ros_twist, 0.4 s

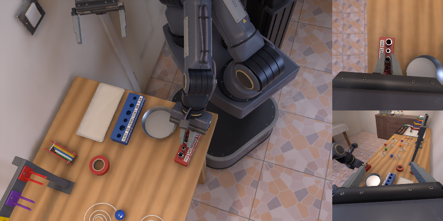R 387 -83 309, 48 81 -34, 87 -48 8, 110. L 352 219 61, 42 23 -88, 48 -88 1, 13. Camera 492 503 1013, -15 -39 -91, -80 58 -12

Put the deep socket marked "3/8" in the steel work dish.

right_twist: {linear: {x: 0.000, y: 0.000, z: 0.000}, angular: {x: 0.00, y: 0.00, z: 0.00}}
right_gripper: {position: 0.110}
left_twist: {linear: {x: 0.017, y: -0.033, z: 0.096}, angular: {x: 0.02, y: 0.01, z: -0.23}}
left_gripper: {position: 0.000}
